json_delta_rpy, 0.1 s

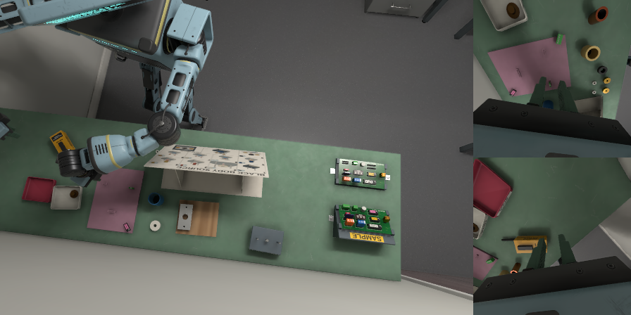R 533 -346 164, -1 -1 -100, -41 -91 1, 26. L 579 49 167, 0 0 -100, -97 23 0, 25. Base. Camera 599 607 1302, -21 -7 -97, -32 95 0

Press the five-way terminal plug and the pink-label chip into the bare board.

{"right": {"position": {"x": -1.4, "y": -8.0, "z": -10.3}, "rotation": {"roll": 0.1, "pitch": 0.0, "yaw": -3.1}}, "left": {"position": {"x": -4.0, "y": -14.8, "z": -17.4}}}
